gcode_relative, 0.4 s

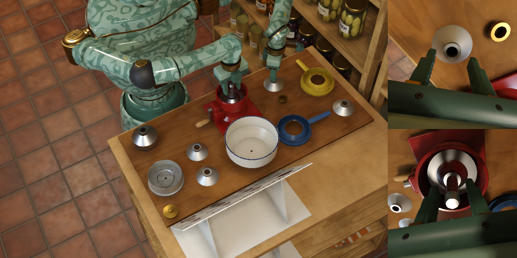R 415 182 151, 0 0 -100, -3 100 0, 40. L 373 387 76, 0 0 -100, 74 -67 0, 50. Base. Camera 1457 -351 1533, -56 20 -81, 44 89 -8

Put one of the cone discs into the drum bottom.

T1 G91 G1 X-0.6 Y-0.1 Z-0.6
T2 G91 G1 X-0.5 Y-0.7 Z-26.0
